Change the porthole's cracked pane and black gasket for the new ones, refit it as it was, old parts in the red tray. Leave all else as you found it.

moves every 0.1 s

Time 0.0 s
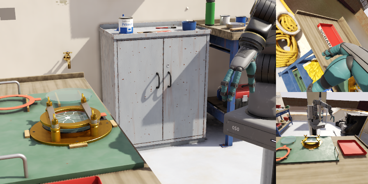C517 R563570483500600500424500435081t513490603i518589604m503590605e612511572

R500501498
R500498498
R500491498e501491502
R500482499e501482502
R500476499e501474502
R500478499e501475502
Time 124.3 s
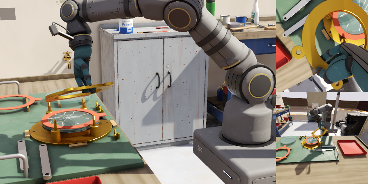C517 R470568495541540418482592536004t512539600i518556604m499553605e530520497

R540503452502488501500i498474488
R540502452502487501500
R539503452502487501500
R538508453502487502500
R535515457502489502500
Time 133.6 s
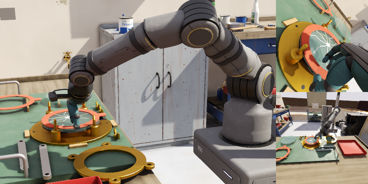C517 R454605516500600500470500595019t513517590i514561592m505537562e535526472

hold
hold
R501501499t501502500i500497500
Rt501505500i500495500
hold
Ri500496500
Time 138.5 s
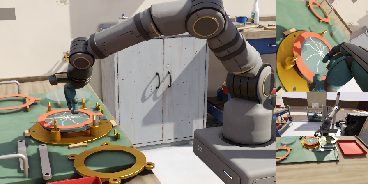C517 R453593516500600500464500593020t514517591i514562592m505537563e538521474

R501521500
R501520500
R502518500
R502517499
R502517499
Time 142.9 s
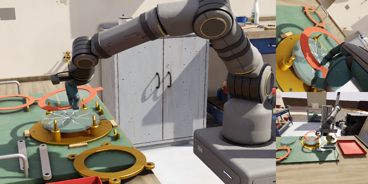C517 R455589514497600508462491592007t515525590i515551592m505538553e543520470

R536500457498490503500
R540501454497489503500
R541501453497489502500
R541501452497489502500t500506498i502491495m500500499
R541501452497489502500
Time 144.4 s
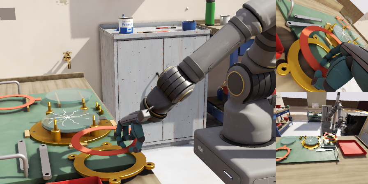C517 R493602466487599493431495572007t515525591i515551592m505538553e583513468

R502529499
R502521500
R502515499
R502512500t500505498i501493496
R501508499t500502500i500498499
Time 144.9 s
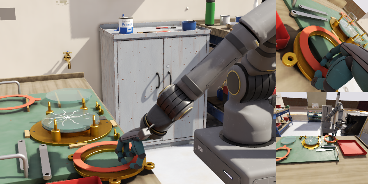C517 R494611466488599492431497572007t515525591i515551592m505538553e580516462

Rt500499500i500501500
Rt500498500
Rt500497500i500502500
Rt500497500i500504500
Rt499492501i499510500m500499504
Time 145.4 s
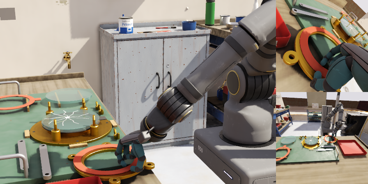C517 R494613466488599492431497572011t515522591i515553592m505538553e580517461

Rt499495500m500498506
Ri499506499m500499507
Rm500500505
Rm500501504
hold
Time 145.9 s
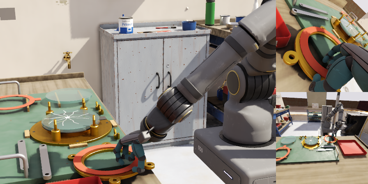C517 R494612466488599492431497572020t514517591i514562591m505536561e580517461

hold
R501488499m500500501
R501476499
R501463499
R501456500
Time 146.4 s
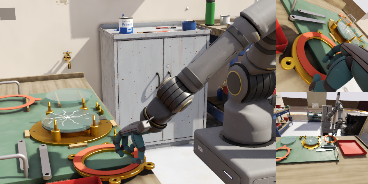C517 R494605466487599492431497572020t514517591i514562591m505537562e581514465

R501454500
R502456501
R502462500
R502469500
R502480500
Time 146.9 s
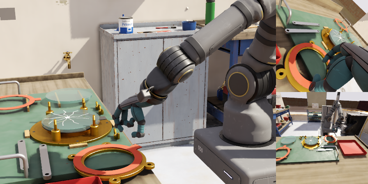C517 R494589466488599492431497572020t514517591i514562591m505537562e586509476

R501489500
hold
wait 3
Rt500500501i500501502
Rt500496507i499506509m499501510
Rt501486512i501516513m498512529
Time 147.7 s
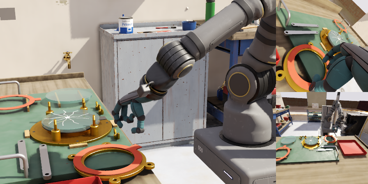C517 R494587466488599492431497572021t514517591i514563593m505537563e586508477

Rt501477511i502521510m498531539
Rt501477506i504517505m499548532
Rt498485501m500538515
Ri502505499m500523502
Rm500511499
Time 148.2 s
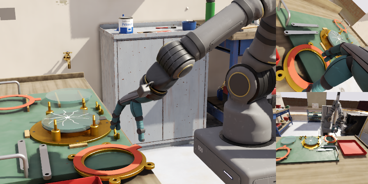C517 R494588466488599492431497572081t514490603i517587605m503583606e586508477

hold
Rm500504500
hold
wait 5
R487499503499497496500t500509501i500491501m500496500
R471499507498494492500t500514501i500486501m500490500
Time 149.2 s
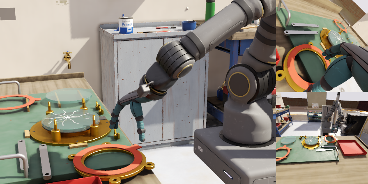C517 R493588466488599492430497572081t513491603i517587604m503589605e585508477

R456497512498492489500t500516501i500485501m500488500e449493508
R447496515497490488500t500513500i500486500m500488500e447501497
R442495518497489486500t500513500i500487500m500488500e445510487
R437496521497487485500t500512500i500488500m500488500e438517484
R439498527497485486500t500506500i501495500m500488500
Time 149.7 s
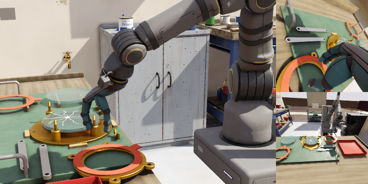C517 R473586472508599489422513562042t513513604i517565605m503570605e565509476

R445500534497482489500t500504500i501496500m500495500
R456500542498479494500t500503500i500498500m500495500
R467499548499478499500t500501500m500499500
R475499553500476502500t500506499i500496499m500497499
R480499556500476503500t500501500i500499500m500499500
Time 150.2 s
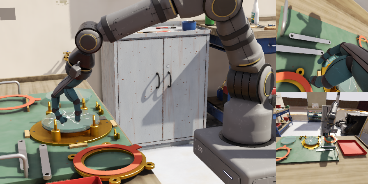C517 R456586488520598491410522538031t513518604i518560605m503563605e547512481

R482499557501476504500t500505499i500497500m500498500
R483499558501476504500t500499501i500502501
R485499557501475505500
R486499557501475505500
R492499554501477506500t500499500
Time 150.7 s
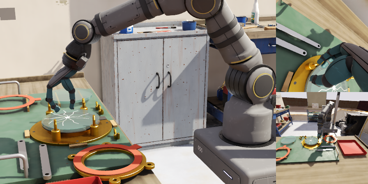C517 R449586511517599498402517506029t513519605i518560606m503561605e540513495

R500499550500479509500
R510499543499483513500
R519499537497487518500
R526499532496490521500
R531499529496492523500
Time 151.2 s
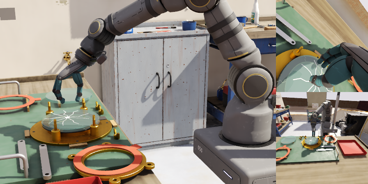C517 R451586528499600498401499483030t513518605i518561606m503561605e544510507

R534500527496492523500
R535500527496493523500
R533500525496493522500
R531499524496494521500
R524499519497495517500
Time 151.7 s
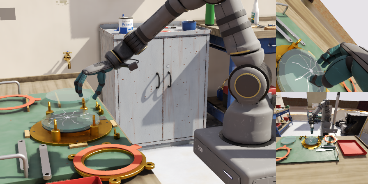C517 R463587538470595490409469475030t513518605i518561606m503561605e554507514

R515499512499497511500
hold
hold
hold
hold
R502500499499500501500
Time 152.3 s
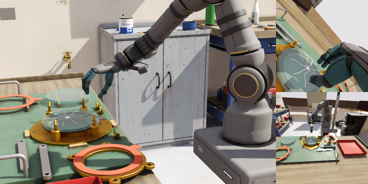C517 R466586541462592488413460473030t513518605i518561606m503561605e555507516

R506505500497499507500
R511511502495499514500
R515515504494500519500
R517517505494500521500
R518517505493501522500e478517523
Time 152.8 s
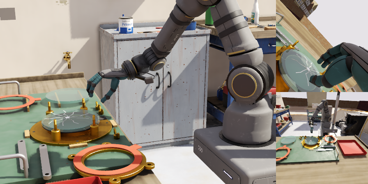C517 R470590542447583482421444475030t513518605i518561606m503561605e552509520

R518518505493500523500
R517518505493500523500
R516519505493500522500
R514519503494501519500
R511520502495501515500
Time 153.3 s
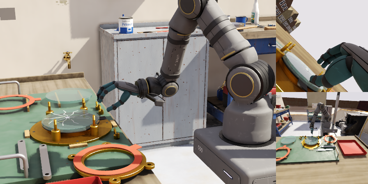C517 R475597544425561476441421481030t513518605i518561606m503561605e542519532

R507521501497500510500
R503521500498500506500
R497518498
R491513496499500502500
R486507494
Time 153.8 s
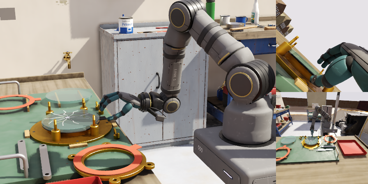C517 R475604544419553474449415484030t513518605i518561606m503561605e537528538

R483503493
R481501492
R481500493
R486499495
hold
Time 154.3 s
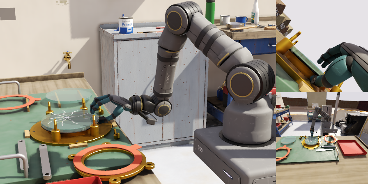C517 R468605542419553474450415484030t513518605i518561606m503561605e534530537

hold
Ri500496500m500498500
Ri500494500m500495500
Ri500494500
Ri500494500m500495500
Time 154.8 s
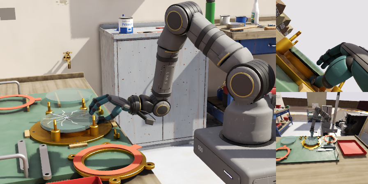C517 R467605541419553474450415484026t513517605i518556606m503557605e534530537

Ri500494500m500495500
Ri500494500m500495500
Ri500493500m500495500
Ri500498499m500495500
Rt500501500i500499499m500495500
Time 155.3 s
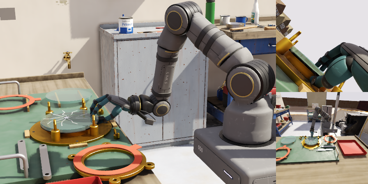C517 R467605541419553474450415484021t513517605i518550606m503551605e534530537

Rt500502500i500495499m500500499
Rt501511498i499490497m500498498
Rt502522494i499483494m500494497
Rt503533488i498477489m501490496
Rt503533487i498477488m501489495
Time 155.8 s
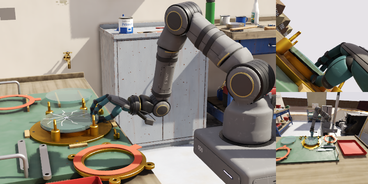C517 R467605541419552474451414485016t513521603i519548606m503550605e534530537

Rt503530489i496476487
Rt502527490m500488494
hold
hold
Rt503527490
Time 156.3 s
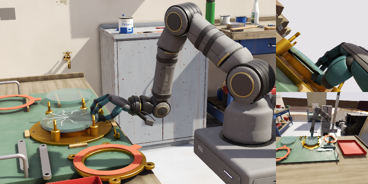C517 R467605541417550474452413485014t513523603i519548606m504550605e534531538

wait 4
Rm500487493
hold
hold
Rm502487494
hold
hold
Ri497475487
hold
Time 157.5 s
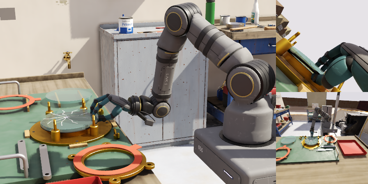C517 R467605541417550474452413485014t513523603i519548606m502550605e534531538

Rt502527491
hold
hold
Rm502487493
hold
Rt502527490
hold
hold
Rt501527491
Rt501526491m502486493
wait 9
Ri498475486m504485492
hold
Rt501526491m502486493
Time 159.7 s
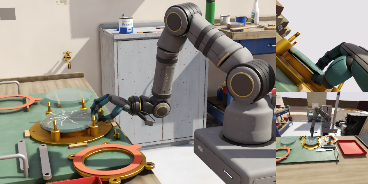C517 R467605541417550474453413485014t513522603i518547606m508549604e534531538

Ri498475487m497489495
hold
Rm498488495
Rt503526491m499488494
hold
Rm500487494
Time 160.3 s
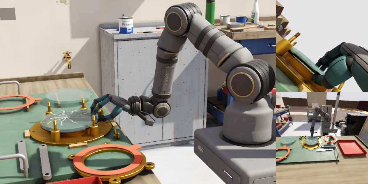C517 R467605541417550473452413485014t512522603i518548606m503550604e534531538

hold
hold
Ri498474486
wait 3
R499495498
R499489498
R498484497
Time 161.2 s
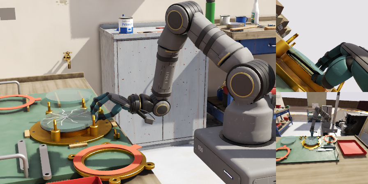C517 R467603541418550474452414485013t512522603i518547606m504548604e534530537

R497481497
R496480497m500489494
R494477497t503526491i498477487m500490495
R491472496501500497500t503527491m500492496
R487466495502500496500t504528490i498480488m499494497
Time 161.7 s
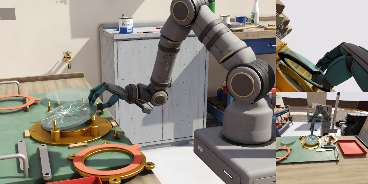C517 R465594541419552474450415485008t512522603i518542604m505543602e538523533

R483462493503500493500i498482489
R479460491504500491500
R476461490505499487500i498482490
R475462489505499483500t507528489m501494497
R471464488506500480500
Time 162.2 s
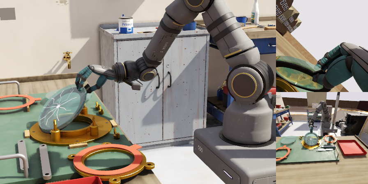C517 R457582538427564476439424480008t509523603i518541604m504545603e545513523

R468465488507501479500
R466468488507501479500
R465471488507501480500
R463474488507501480500
R463474488507501482500t509527489i498483490m499492495
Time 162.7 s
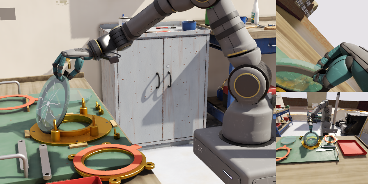C517 R442571533452586483418449473008t509524603i518541604m505546604e548510515

R467470490507501484500
R474464492506501488500
R485455495504501491500
R493449496
R499450498501501497500
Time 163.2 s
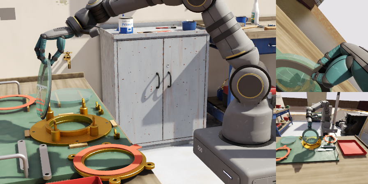C517 R434557531466593489411464471008t513524603i518543605m502545603e543512513

R501457499
R502471499
hold
R502493499500500500500
R502496499
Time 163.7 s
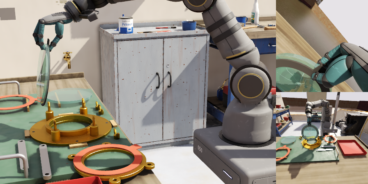C517 R434548531467594489410466471008t513524603i518543605m502545603e543511512

hold
Ri498480489m502494497
hold
hold
hold
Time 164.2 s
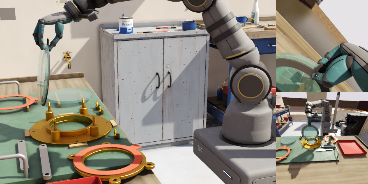C517 R434548531468594489410466471008t513524603i517544605m505545603e543511512

hold
hold
hold
R505497486500498501500
R507497472500496501500
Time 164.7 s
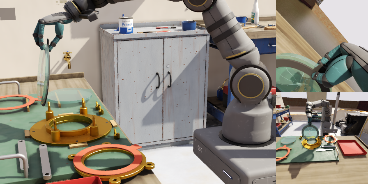C517 R434548529467594489411466471008t513524603i517544605m505545603e543511512

R510497453499493501500
R512497440499491501500
R513497432498489502500
R514497429499489502500
R515498428499488502500
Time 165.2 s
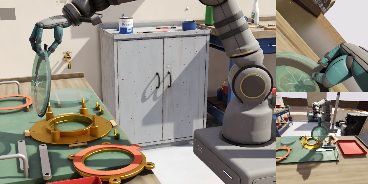C517 R438548505467593484416463460008t513524603i517544605m505545603e550507507

R515498427499488502500
R515498427498488502500
R514497427498488502500
R514497428498489502500
R514497428499489502500
